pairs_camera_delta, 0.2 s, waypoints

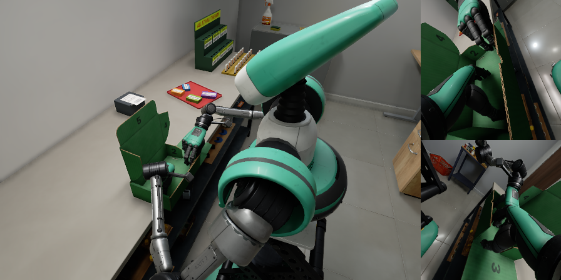R -69 85 1001, -18 91 37, -39 28 -88, 45, tips 15 17 125, 20 76 125, 4 77 125, -10 38 58, -21 38 54. L -166 173 935, -14 75 65, -10 64 -76, 96, tips 16 11 122, 21 -106 124, 4 -106 125, -13 -107 122, -28 -104 102. Base. Camera 1594, 3 -77 -63

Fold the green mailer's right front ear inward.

R: position x=-10 y=-11 z=+14 rotation rx=-0.1 ry=+0.0 rz=-0.1 grip=+1 thumb thumb_x=+0 thumb_y=+0 thumb_z=+0 index index_x=+1 index_y=+0 index_z=+0 middle middle_x=+0 middle_y=+0 middle_z=+0 ring ring_x=+0 ring_y=+0 ring_z=+1 little little_x=+0 little_y=+0 little_z=+0 | L: position x=+1 y=+10 z=+5 rotation rx=-1.7 ry=+0.4 rz=-0.5 grip=-9 thumb thumb_x=+2 thumb_y=-2 thumb_z=+0 index index_x=+0 index_y=+0 index_z=+0 middle middle_x=+1 middle_y=+7 middle_z=+3 little little_x=+0 little_y=+1 little_z=+1 | base forward=+0 left=+0 turn_left=+0.0
